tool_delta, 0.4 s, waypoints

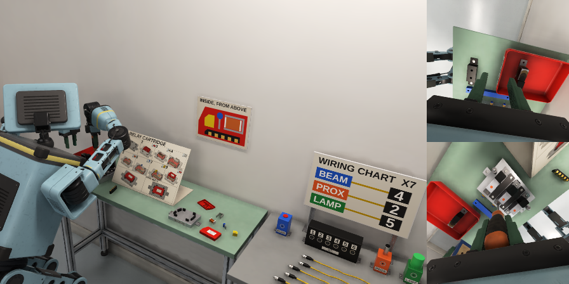R -614 794 1716, 0 100 0, 47 0 -88, 29. L -787 848 1800, 0 100 0, 50 0 87, 40. Base. Camera 979, 3 40 92, 100 -6 0

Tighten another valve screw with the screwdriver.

R500500504501500611471 L500501500500500500500 B500500500
